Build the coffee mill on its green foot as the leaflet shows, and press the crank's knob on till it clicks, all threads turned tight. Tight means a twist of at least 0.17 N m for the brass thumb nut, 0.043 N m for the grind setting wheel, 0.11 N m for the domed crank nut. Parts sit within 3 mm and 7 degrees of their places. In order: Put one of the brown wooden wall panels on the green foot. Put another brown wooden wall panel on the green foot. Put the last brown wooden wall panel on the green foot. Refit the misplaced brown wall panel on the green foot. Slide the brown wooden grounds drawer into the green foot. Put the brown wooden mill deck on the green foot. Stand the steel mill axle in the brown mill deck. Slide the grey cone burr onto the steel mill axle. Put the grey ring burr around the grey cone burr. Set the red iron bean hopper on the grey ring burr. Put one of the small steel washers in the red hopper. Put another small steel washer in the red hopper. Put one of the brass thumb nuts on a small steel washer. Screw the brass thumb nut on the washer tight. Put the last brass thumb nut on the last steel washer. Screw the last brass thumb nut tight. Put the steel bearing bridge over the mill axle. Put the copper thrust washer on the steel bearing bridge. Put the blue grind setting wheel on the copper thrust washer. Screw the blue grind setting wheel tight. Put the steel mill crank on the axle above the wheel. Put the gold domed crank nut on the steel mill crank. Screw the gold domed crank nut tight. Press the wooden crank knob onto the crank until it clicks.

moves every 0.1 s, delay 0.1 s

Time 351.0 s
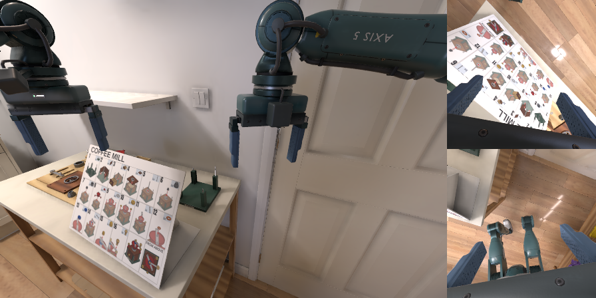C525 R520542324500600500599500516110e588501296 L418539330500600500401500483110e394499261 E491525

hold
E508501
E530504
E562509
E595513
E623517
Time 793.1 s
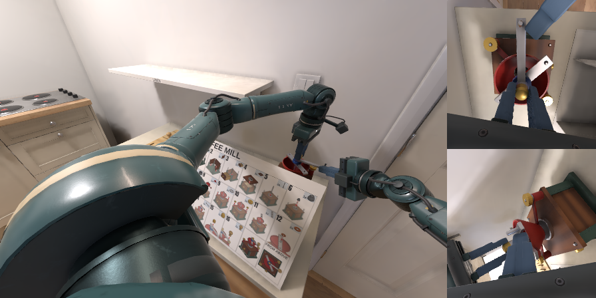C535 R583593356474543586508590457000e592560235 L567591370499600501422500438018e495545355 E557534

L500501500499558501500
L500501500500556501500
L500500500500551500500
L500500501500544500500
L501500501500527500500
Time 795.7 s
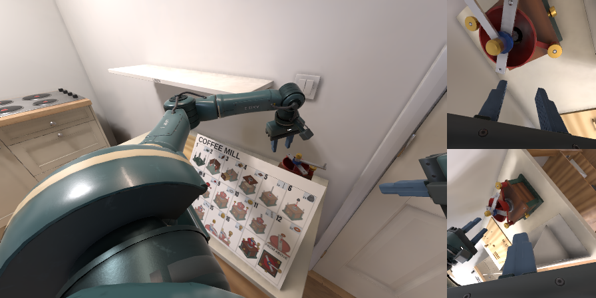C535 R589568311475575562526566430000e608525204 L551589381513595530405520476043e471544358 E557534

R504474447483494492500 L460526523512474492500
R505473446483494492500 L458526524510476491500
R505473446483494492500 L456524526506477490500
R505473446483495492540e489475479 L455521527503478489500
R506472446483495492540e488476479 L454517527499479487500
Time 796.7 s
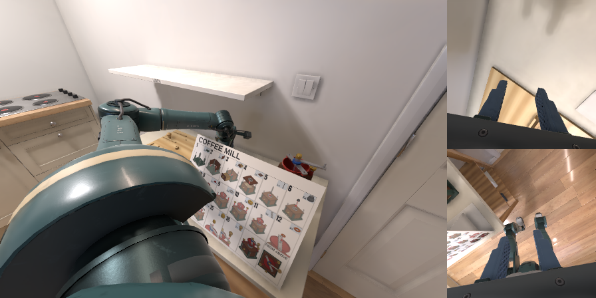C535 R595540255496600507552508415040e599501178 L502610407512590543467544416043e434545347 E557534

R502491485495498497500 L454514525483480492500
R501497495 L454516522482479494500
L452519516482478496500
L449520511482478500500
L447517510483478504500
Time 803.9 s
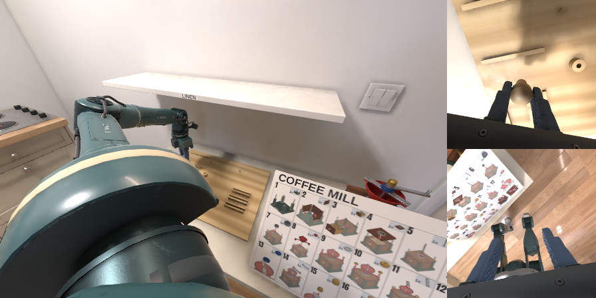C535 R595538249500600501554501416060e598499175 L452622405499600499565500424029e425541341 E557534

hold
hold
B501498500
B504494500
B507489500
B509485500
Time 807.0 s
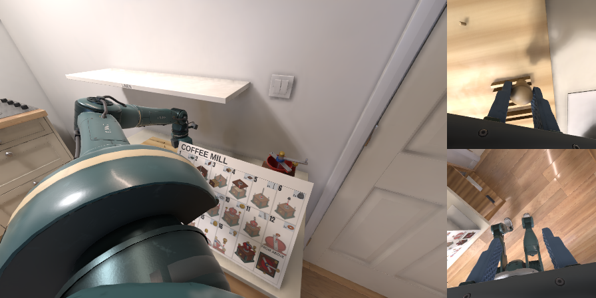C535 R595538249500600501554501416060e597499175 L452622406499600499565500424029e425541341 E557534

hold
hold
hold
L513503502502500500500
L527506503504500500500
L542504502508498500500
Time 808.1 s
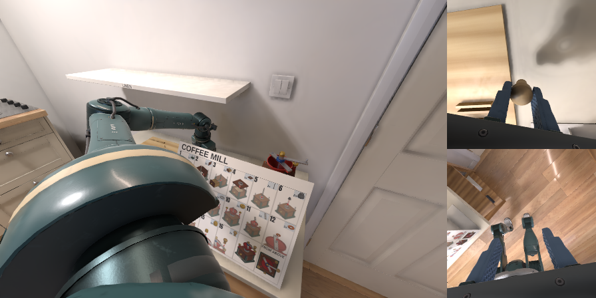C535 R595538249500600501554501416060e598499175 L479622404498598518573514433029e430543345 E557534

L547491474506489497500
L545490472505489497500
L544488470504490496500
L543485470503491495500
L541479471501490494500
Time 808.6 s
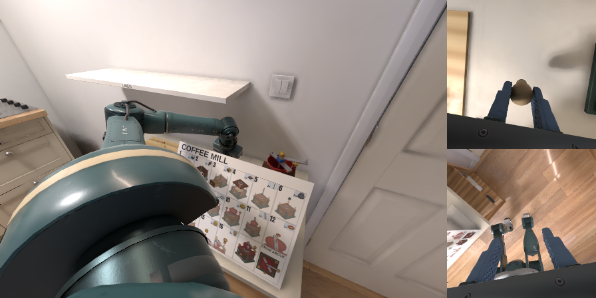C535 R595538249500600501554501416060e598499175 L504617391499595530585517450029e437546349 E557534

L539472473499490494500
L537466476498491493500
L536462480497491492500e522496509
L535460483495491493500e524496508
L535459486494491494500e529496509
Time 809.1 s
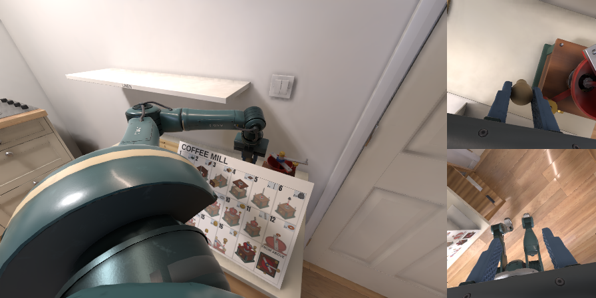C535 R595538249500600501554501416060e598499175 L526601378505595530594505466029e448548353 E557534

L536462487493492495500e534498508
L539463489492492496500e542495508
L544470490491492499500e551496505
Re500497500 L548476491490493501500e558494502
L551485491490494503500
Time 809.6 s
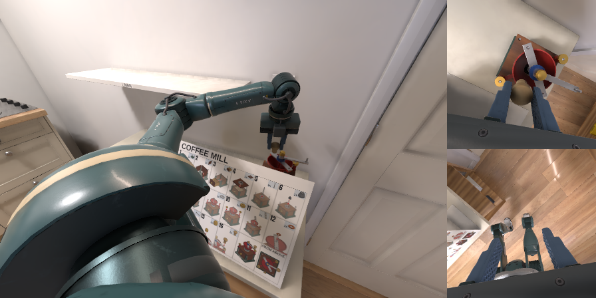C535 R595538249500600501554501416060e598499175 L547580371509598518598494481029e469546358 E557534

L550491493491494505500
L544497494492496506500
L536501496493497505500
L522505499496498503500
L510508500
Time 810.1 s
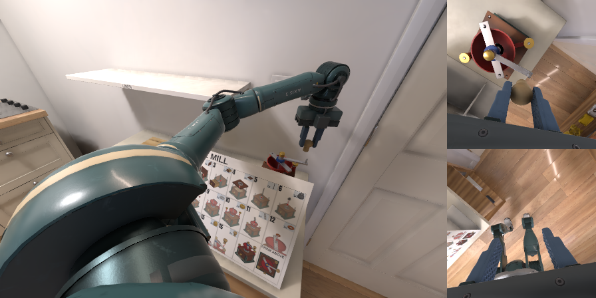C535 R595539249500600501554501416060e597499175 L571577367500600501600501491029e500543353 E557534

L503507501500500500500
hold
hold
hold
L499505500
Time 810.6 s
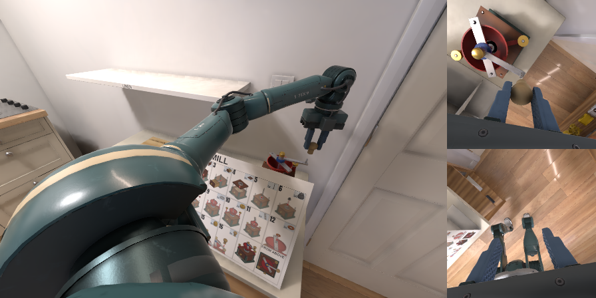C535 R595539249500600501554501416060e597499175 L574579367498600499600502492029e504543351 E557534

L499511501
L500514501
L500513500
L500511500
L500510500
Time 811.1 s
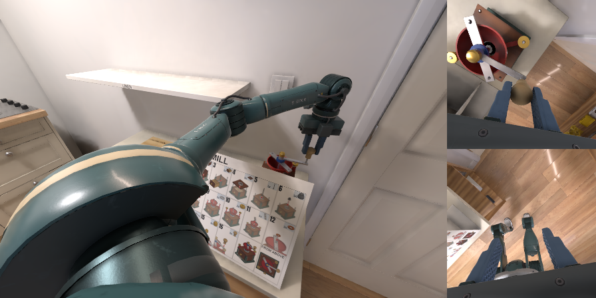C535 R595539249500600501554501416060e597499175 L573585367498600499600502492029e503545352 E557534

hold
L500502500
L500500500
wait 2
L500504500
L500508500
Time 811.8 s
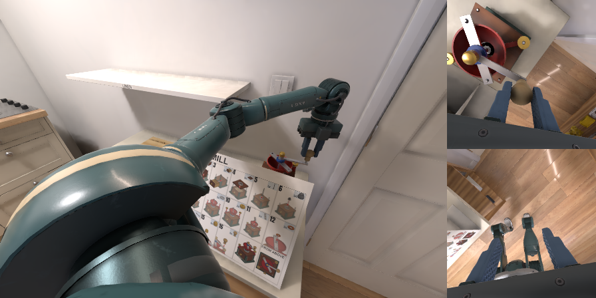C535 R595539249500600501554501416060e597499175 L573587367498600499600501492029e502547352 E557534

L500510500
L500509500
L499510500
L499511500
L499511501
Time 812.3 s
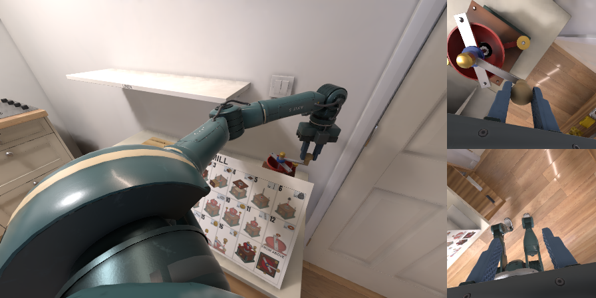C535 R595539249500600501554501416060e598499175 L574590367499600500600501492029e502549352 E557534

hold
hold
L498504501
L498499501
L498498501499501501500
L497496499499502501500
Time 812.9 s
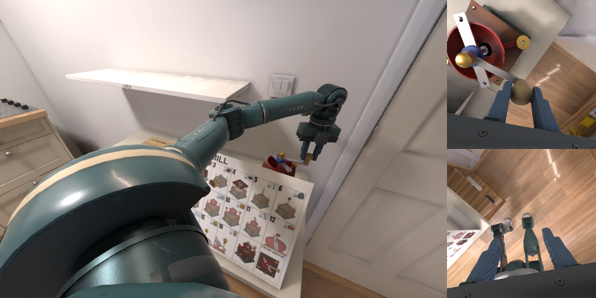C535 R595539249500600501554501416060e597499174 L573590367499600499600501492029e502548352 E557534

L497496498500503501500
L498496497500504500500
hold
hold
hold
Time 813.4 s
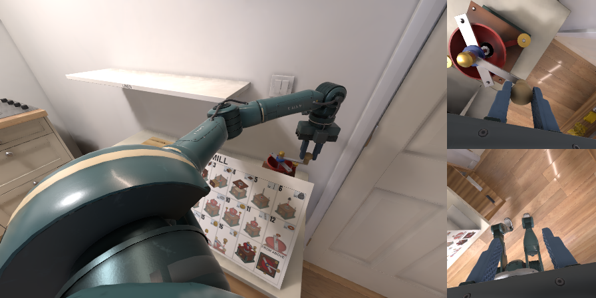C535 R595539249500600501554501416060e597499174 L573589366499600498599500487029e501548352 E557534

L499500500
L497501501501500501500
L499501500
L501501499
hold
L501500500500500500510
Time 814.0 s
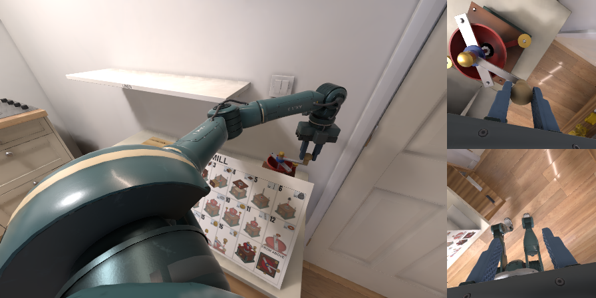C535 R595539249500600501554501416060e597499175 L572590366499600499599501487029e501548352 E557534

hold
hold
hold
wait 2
L500490499
L500480499
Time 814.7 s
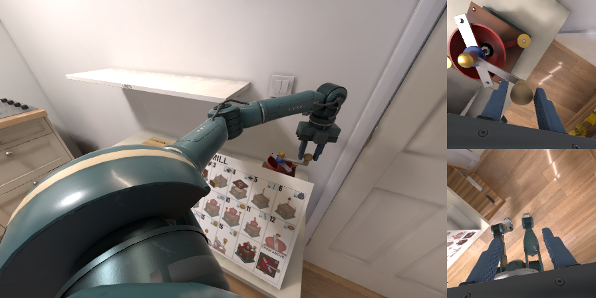C535 R595539249500600501554501416060e597499175 L573590366499600499599501487039e501548352 E557534

L499472497500500499500
L498469494501500498540
L494470483503500496540
L491472471505500493537e479486507
L489475464506500492500e476486507
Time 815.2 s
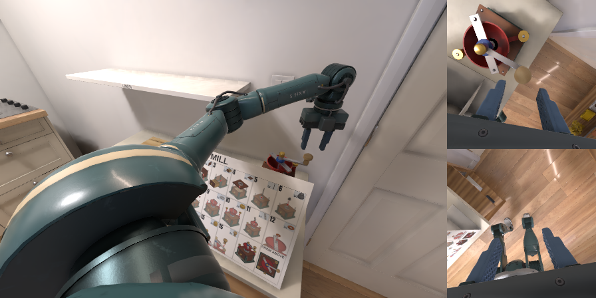C535 R595539249500600501554501416060e597499174 L572576362502600501599498487052e499543353 E557534

L489478464505500492500
L491483471504500493500
L494488480503500495500
L497494490
hold
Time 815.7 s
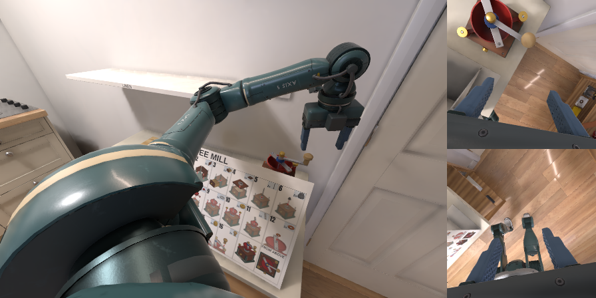C535 R595538249500600501554501416060e597499175 L567565347516598511598486486080e490538356 E557534

hold
hold
hold
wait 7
L500500499
hold
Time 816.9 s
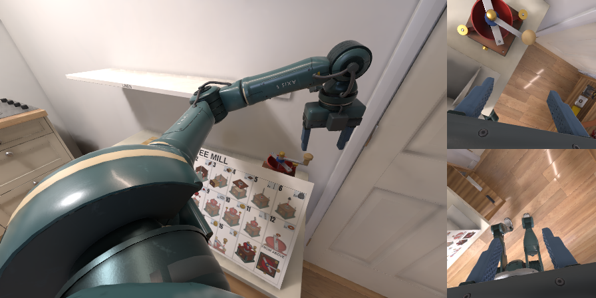C535 R595538249500600501554501416060e597499175 L567564346516598511598486486080e490538356 E557534

hold
hold
hold
hold
hold
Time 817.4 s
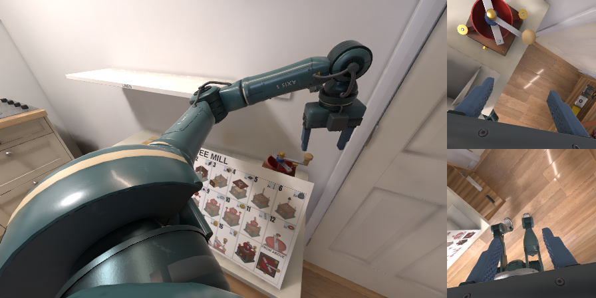C535 R595538249500600501554501416060e597499175 L567564346516598511598486486080e490538356 E557534

done
